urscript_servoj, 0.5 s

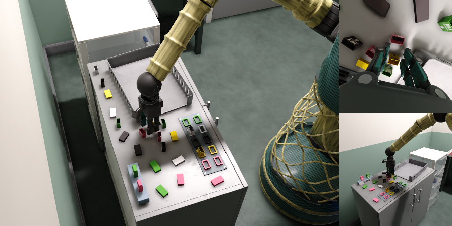R joints 131 22 6 85 -26 -47 13, 838 -401 34, 1 0 -100, -15 -99 0, 36. Torso joints 534. Base. Camera 1398 350 1264, -41 -47 -78, -77 64 2
servoj([2.2779, 0.3869, 0.0983, 1.4856, -0.4499, -0.8169, 0.2345])
rq_move(172)
set_torso([0.534])
set_base([0.000, 0.000, 0.0000])

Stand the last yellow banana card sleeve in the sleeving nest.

servoj([2.2784, 0.3866, 0.0984, 1.4868, -0.4494, -0.8166, 0.2349])
rq_move(202)
